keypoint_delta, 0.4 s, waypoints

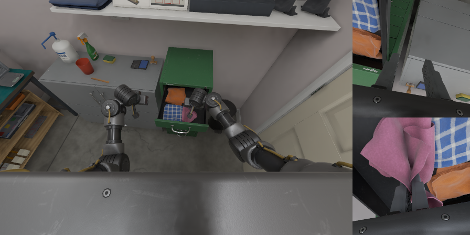R 95 722 491, -7 93 35, -99 -11 11, 5. L -194 635 470, 10 87 48, -99 5 12, 38. Base. Head 0 60. Camera 1621, 0 87 50, 100 0 0

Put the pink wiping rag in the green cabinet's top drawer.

R525525498487500501497499500 L500500500501499500501499500 B500500499 E500499
